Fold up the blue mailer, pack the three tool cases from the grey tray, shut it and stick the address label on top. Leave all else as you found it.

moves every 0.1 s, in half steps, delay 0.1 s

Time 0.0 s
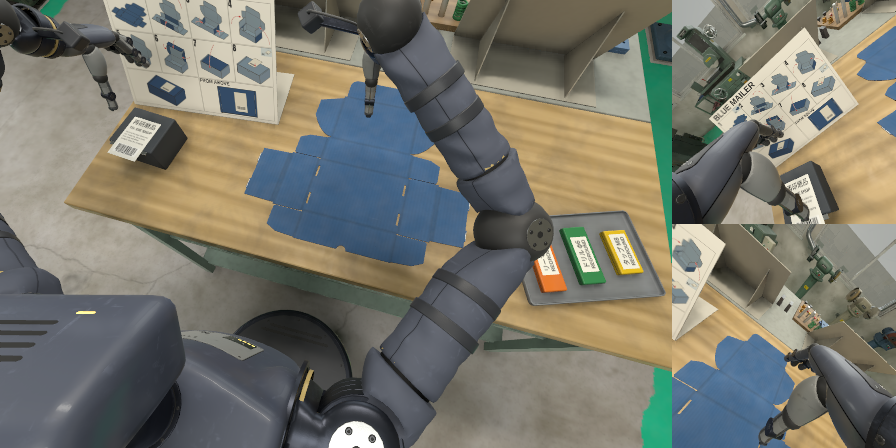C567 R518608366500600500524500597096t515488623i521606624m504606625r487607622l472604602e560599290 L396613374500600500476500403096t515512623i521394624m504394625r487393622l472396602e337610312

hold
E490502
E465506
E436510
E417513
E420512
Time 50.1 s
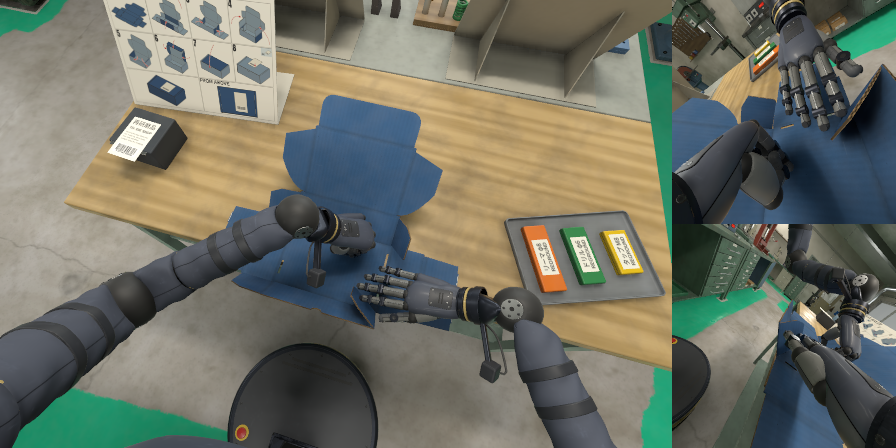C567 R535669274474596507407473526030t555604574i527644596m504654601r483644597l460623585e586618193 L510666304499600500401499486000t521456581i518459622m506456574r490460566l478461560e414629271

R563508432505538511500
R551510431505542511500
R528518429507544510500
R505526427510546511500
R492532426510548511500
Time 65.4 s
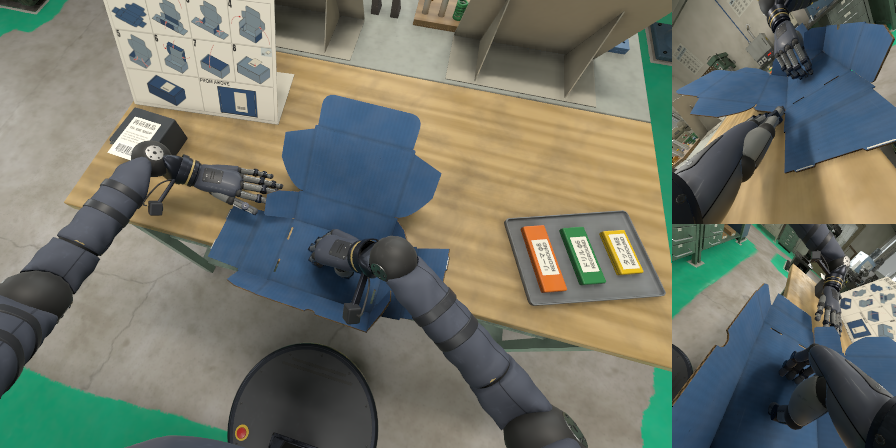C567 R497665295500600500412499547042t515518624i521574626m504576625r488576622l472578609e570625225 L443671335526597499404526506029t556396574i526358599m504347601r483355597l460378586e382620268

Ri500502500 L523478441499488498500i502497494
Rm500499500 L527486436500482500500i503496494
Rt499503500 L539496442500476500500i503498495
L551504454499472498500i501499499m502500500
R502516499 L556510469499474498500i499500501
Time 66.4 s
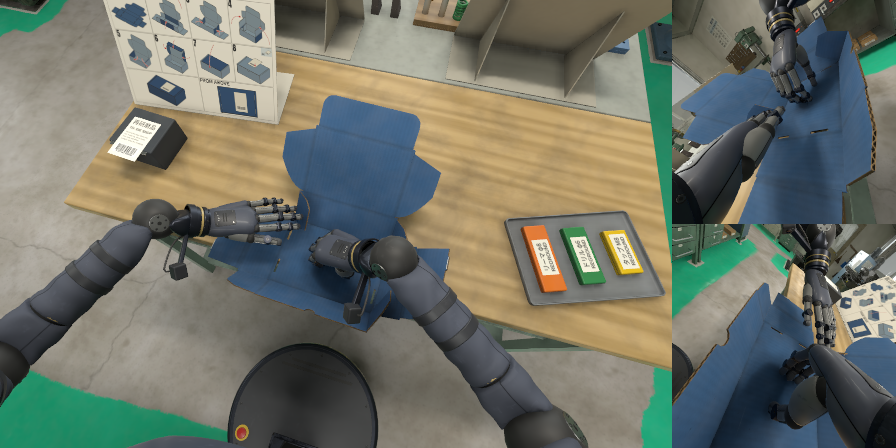C567 R497665295500600500412500547042t515519624i521576625m504575625r488576622l472578609e570625225 L451667312526597506406526479029t556396574i527357597m505347602r483355597l460378586e366620244

Ri500501500 L407494478500510500500m500499500
L414496463
L421498447498494501500m499500500
L428500432498486501500
L437506424498482501500
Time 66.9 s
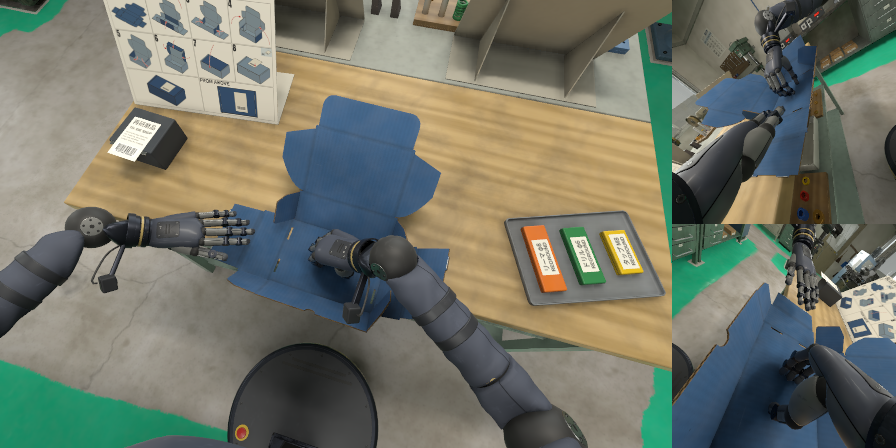C567 R497665295500600500412500547042t515518624i521575625m504575625r488576622l472578609e570625225 L428665303526596505405527483030t556396574i527357597m505346602r483355597l460378586e354610233

L448510418498482501500
L463518413498484501500m500501500
L478524411498486501500
L502528421500488500500m500496495
Ri500500501 L530532437500492500500
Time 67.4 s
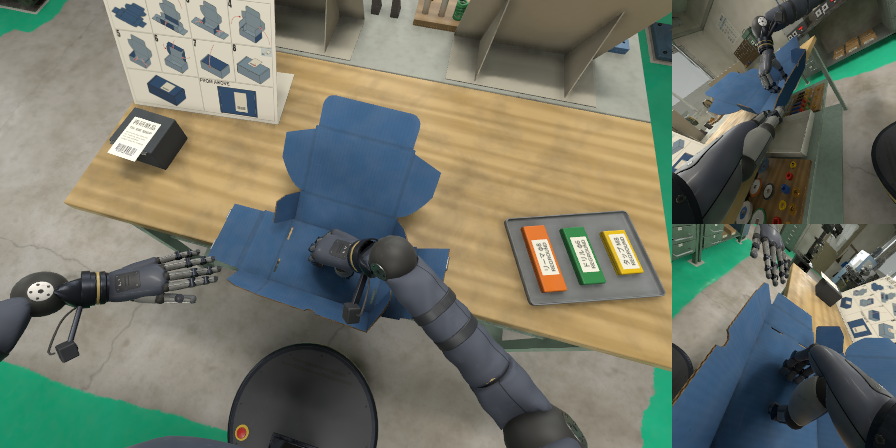C567 R497665295500600500412500547042t515518624i521575625m504575625r488576622l472578609e570625225 L415669277525596509410527467027t556396574i527357597m504353609r483355597l460378586e353600199

L556532456
L577532470
L560522487m500501500
Ri500501500 L525508497
Lm500497496
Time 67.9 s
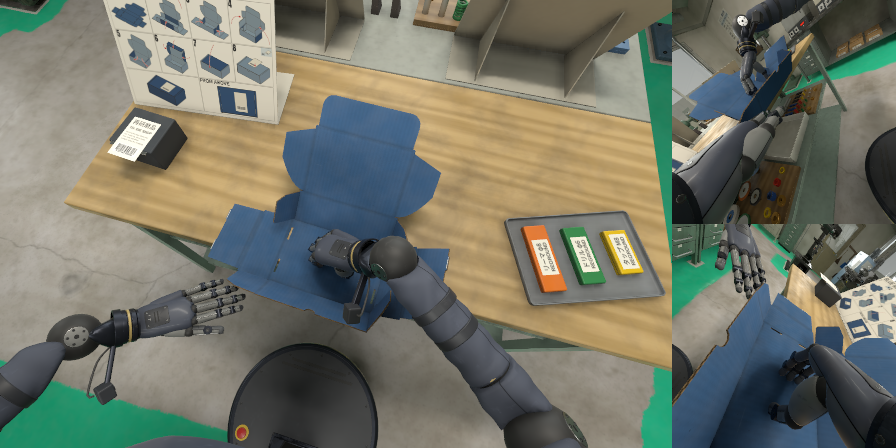C567 R497665295499600500412499547042t515518624i521575626m504575625r488576622l472578609e570625225 L429677268525596510410527465027t556396574i527357597m504351608r483355597l460378586e357605196

hold
Lm500494493
Rt500504500 L500492520498504501500
Ri500501500 L499480545498510501500
L494476563500516500500m500501500
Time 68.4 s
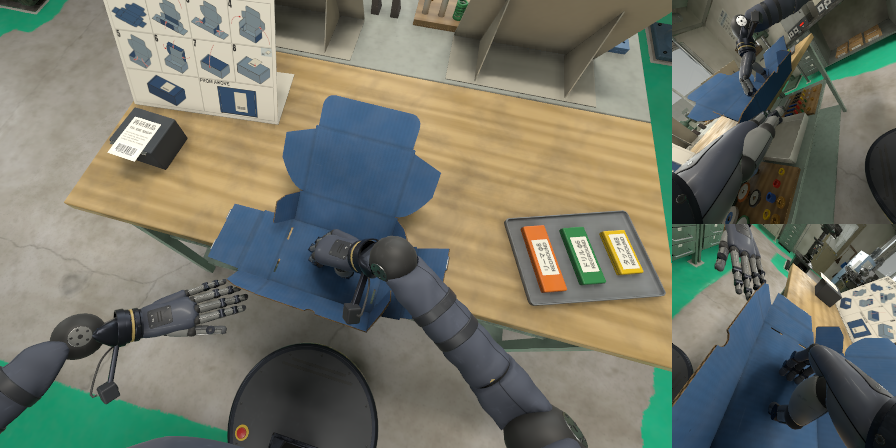C567 R497665294500600500412500547041t515519624i521575626m504575625r488576622l472578609e570625225 L430675270525596509409526467028t556396574i527357597m504349606r483355597l460378586e356605201

L491476571500524500500r499500500
L500474571500530500500m500497496
L515474568500534500500m500494493
L528478560500538500500r498499498
L542482551500542500500
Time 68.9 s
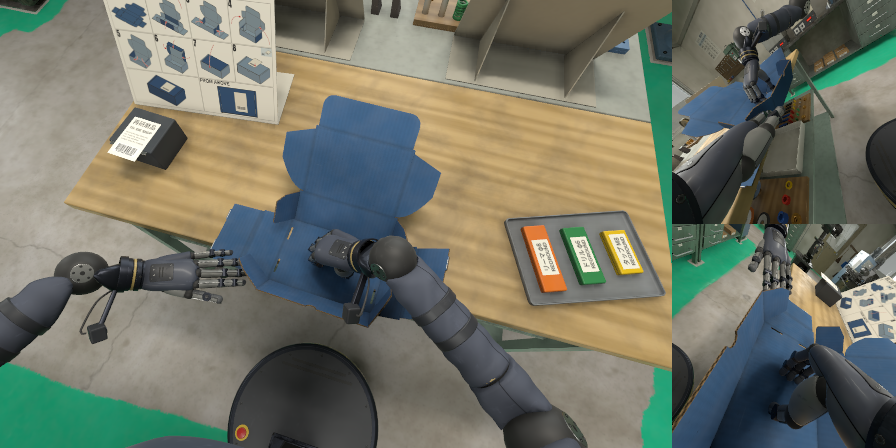C567 R497665295500600500412500547042t515518625i521575625m504575625r488576622l472578609e570625225 L431668288526597502404526493028t556396574i527357597m504350607r483356598l460378586e354610228

L551488542499542498500
L556496533499538498500m500496494r501500500
L557502526500530500500m500495493
L555508523500520500500m500495493
L549512514500514500500i500499499m500500499
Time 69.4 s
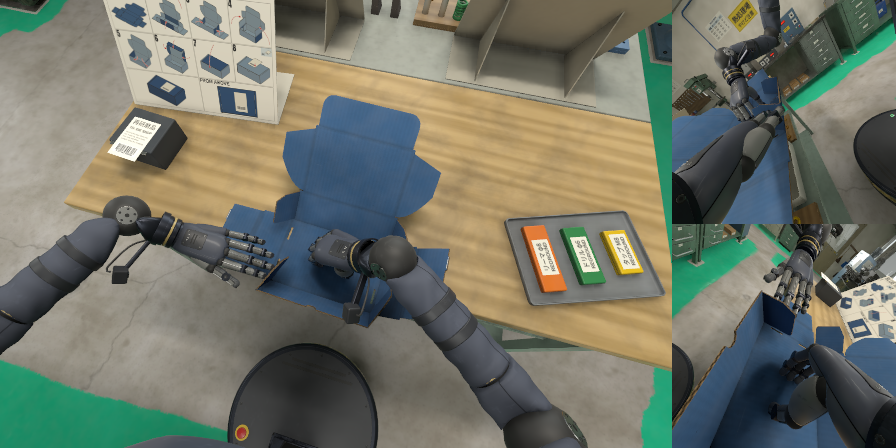C567 R497665295500600500412500547042t515518625i521575625m504575625r488576622l472578609e570625225 L445667297525596493407526526028t556396574i526357597m504349605r483355597l460378586e367619249

L539514503500512500500
L496512497499498498500i501499498m500501500
L445510495499476494500i501499498m500496494
L418510490499464489500
L417510484498462487500i501501501
